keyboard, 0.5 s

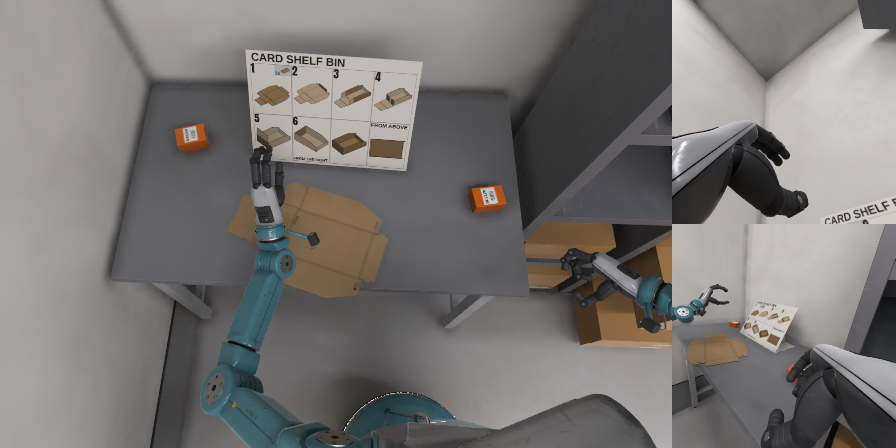R 483 993 261, -59 80 -6, -32 -18 93, 27, tips 16 18 107, 16 77 107, 6 44 75. L -139 895 503, 7 1 100, 28 96 -3, 50, tips 16 -15 124, 21 -79 126, 4 -79 125. Base. Camera 1167, 0 93 37, 100 1 0

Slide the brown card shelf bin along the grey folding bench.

R> d11 f18 s2 i6 q10 l5 L> a1 f46 w22 k14 e5 j14
